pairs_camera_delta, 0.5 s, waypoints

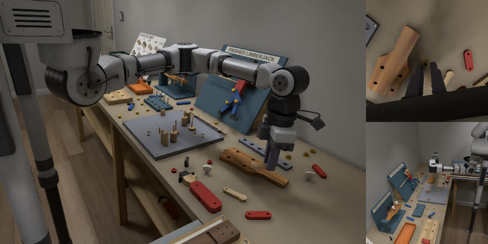R 230 110 630, -5 91 42, -4 42 -91, 14. Base. Camera 440, 5 -90 -43

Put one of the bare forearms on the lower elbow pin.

position x=-40 y=-59 z=+45 rotation rx=+2.4 ry=-39.5 rz=-18.2 grip=-14 | base forward=+0 left=+0 turn_left=+0.0
